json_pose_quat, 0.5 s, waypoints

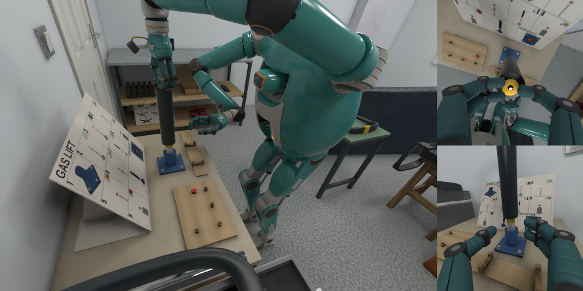R 402 -52 129, 94 35 2, 35 -94 -1, 45, tips 0 -31 145, 12 31 147, -12 31 147. L 522 -7 325, 0 -1 -100, 28 -96 1, 17, tips 0 20 129, 12 -15 130, -12 -15 129. Base. Camera 583 610 559, -32 -74 -60, -94 34 7
{"right": {"position": [0.402, -0.052, 0.129], "rotation": [0.129, -0.690, -0.122, -0.702], "gripper": 0.045, "thumb": [0.000, -0.031, 0.145], "index": [0.012, 0.031, 0.147], "middle": [-0.012, 0.031, 0.147]}, "left": {"position": [0.522, -0.007, 0.325], "rotation": [0.006, 0.990, 0.139, 0.001], "gripper": 0.017, "thumb": [0.000, 0.020, 0.129], "index": [0.012, -0.015, 0.130], "middle": [-0.012, -0.015, 0.129]}, "base": [0.000, 0.000, 0.000]}

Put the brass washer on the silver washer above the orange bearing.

{"right": {"position": [0.402, -0.052, 0.128], "thumb": [0.000, -0.032, 0.145]}, "left": {"position": [0.523, -0.006, 0.339], "rotation": [0.004, 0.990, 0.139, 0.000], "gripper": 0.001, "thumb": [0.000, 0.016, 0.128], "index": [0.012, -0.012, 0.130], "middle": [-0.012, -0.013, 0.130]}}
